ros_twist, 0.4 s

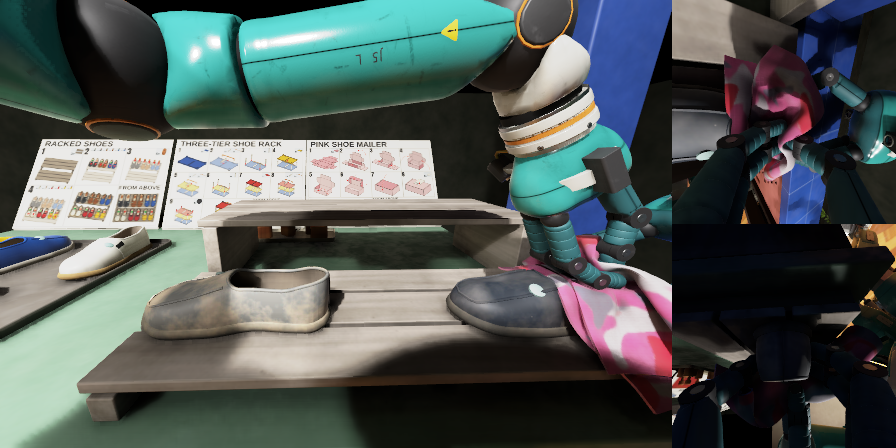R 422 -289 69, -2 75 -67, -100 -2 0, 47, tips 0 -32 145, 12 33 146, -12 32 146. L 410 -265 98, 3 -56 -83, 3 -83 56, 0, tips 0 7 146, 12 -5 147, -12 -3 147. Base. Head 0 15. Camera 190 0 203, 97 0 -26, 0 -100 0

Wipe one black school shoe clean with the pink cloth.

right_twist: {linear: {x: 0.000, y: 0.000, z: 0.000}, angular: {x: 0.00, y: 0.00, z: 0.00}}
right_gripper: {position: 0.033}
right_thumb: {thumb_x: 0.000, thumb_y: 0.000, thumb_z: 0.000}
right_index: {index_x: 0.000, index_y: 0.000, index_z: 0.000}
right_middle: {middle_x: 0.000, middle_y: 0.000, middle_z: 0.000}
left_twist: {linear: {x: 0.002, y: -0.061, z: 0.002}, angular: {x: -0.18, y: 0.00, z: 0.00}}
left_gripper: {position: 0.000}
left_thumb: {thumb_x: 0.000, thumb_y: 0.000, thumb_z: 0.000}
left_index: {index_x: 0.000, index_y: 0.000, index_z: 0.000}
left_middle: {middle_x: 0.000, middle_y: 0.000, middle_z: 0.000}
cmd_vel: {linear: {x: 0.000, y: 0.000}, angular: {z: 0.000}}
head: {pan: 0.00, tilt: 0.00}
